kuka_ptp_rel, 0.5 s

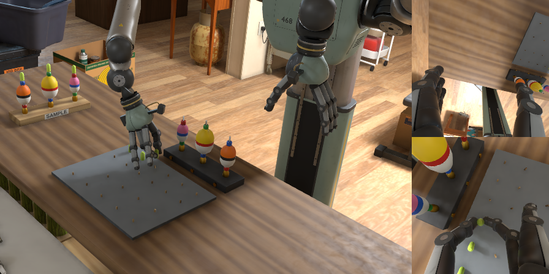R joints 88 55 -118 93 -47 24 115, 482 -249 66, -13 48 -87, 97 26 0, 7, tips 0 -13 145, 23 85 142, 0 12 147, -23 86 142. L joints 132 31 -125 104 -71 32 -113, 527 189 346, 0 0 -100, 0 -100 0, 126, tips 0 76 145, 23 -74 147, 0 -74 147, -23 -74 147. Torso joints 798. Base. Camera 1559 603 844, -75 -47 -46, -57 82 8

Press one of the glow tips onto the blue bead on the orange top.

R: PTP_REL {A1 9.76, A2 -2.36, A3 2.24, A4 9.37, A5 -8.69, A6 3.16, A7 1.37}
R: GRIP(0.0)
R: SET_index({index_x 0.0, index_y -2.9, index_z 2.0})
R: SET_ring({ring_x 0.0, ring_y -0.9, ring_z -0.3})
L: PTP_REL {A1 0.07, A2 -0.09, A3 0.02, A4 -0.13, A5 -0.08, A6 0.14, A7 -0.07}
SET_torso({t1 -1.0})
